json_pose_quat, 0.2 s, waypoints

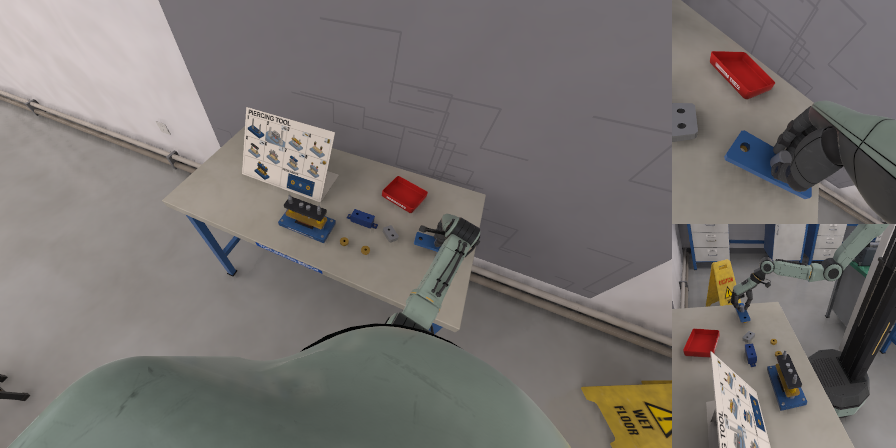R 747 -30 876, 2 2 -100, 100 6 2, 14, tips 20 39 148, 31 71 150, 9 73 149, -14 52 67. Base. Camera 95 36 1713, 51 29 -81, 49 -87 0
{"arm": {"position": [0.747, -0.030, 0.876], "rotation": [0.001, 0.686, 0.728, 0.014], "gripper": 0.014, "thumb": [0.020, 0.039, 0.148], "index": [0.031, 0.071, 0.150], "middle": [0.009, 0.073, 0.149], "ring": [-0.014, 0.052, 0.067]}, "base": [0.000, 0.000, 0.000]}

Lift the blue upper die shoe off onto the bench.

{"arm": {"position": [0.746, -0.030, 0.875], "rotation": [0.002, 0.692, 0.722, 0.016], "gripper": 0.000, "thumb": [0.023, 0.071, 0.135], "index": [0.028, 0.054, 0.144], "middle": [0.007, 0.057, 0.141], "ring": [-0.014, 0.052, 0.068]}}
